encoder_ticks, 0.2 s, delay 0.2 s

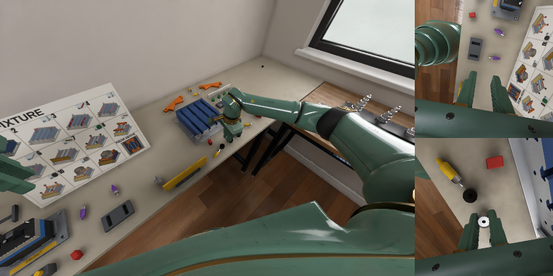R joints 66 39 -76 93 -146 104 -84, 483 -206 42, 1 0 -100, 97 24 1, 17. L joints 92 73 -62 137 160 -137 52, 305 295 296, 0 0 -100, 91 40 0, 25. Torso joints 373. Base. Camera 126 -19 552, 59 -15 -80, -25 -97 0
2799,2492,1181,3111,389,3227,1095,17,3097,2880,1340,3605,3869,487,2640,25,373,0,0,2048

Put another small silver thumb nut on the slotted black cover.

2938,2550,1162,3198,462,3337,984,0,3098,2879,1340,3606,3869,487,2642,25,373,0,0,2048
